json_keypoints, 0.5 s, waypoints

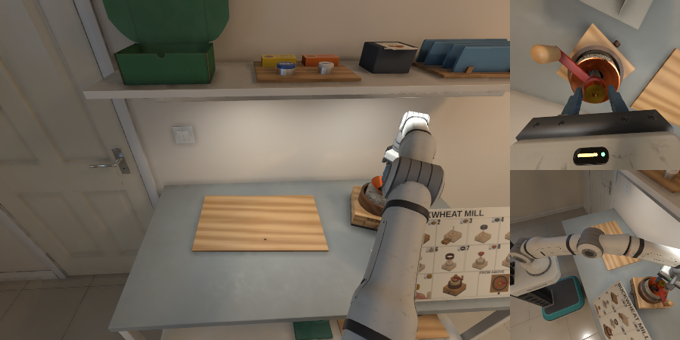R 689 -398 221, 1 0 -100, -46 89 -1, 47. Base. Camera 11 147 784, 79 -3 -61, -3 -100 0
{"arm": {"points": [688.6, -397.9, 341.1, 704.8, -428.4, 221.4, 673.9, -368.6, 220.9]}, "base": [0.0, 0.0, 0.000]}

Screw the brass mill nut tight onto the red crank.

{"arm": {"points": [688.7, -398.6, 340.9, 722.8, -398.0, 221.0, 655.5, -399.5, 220.8]}, "base": [0.1, 0.0, 0.000]}
